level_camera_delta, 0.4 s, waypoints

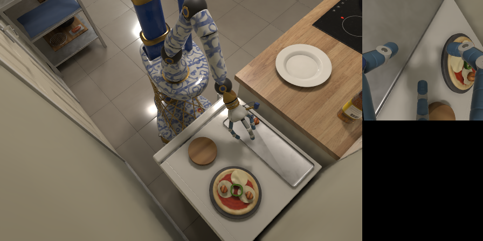R 188 1039 401, 42 67 -61, -64 -26 -72, 78, tips 0 -47 146, 40 23 147, -41 23 147. Base. Camera 1135, -10 90 42, 99 11 0

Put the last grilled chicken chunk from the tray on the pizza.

R541509583504500498501t500500500i500500499m500500500 B500500500
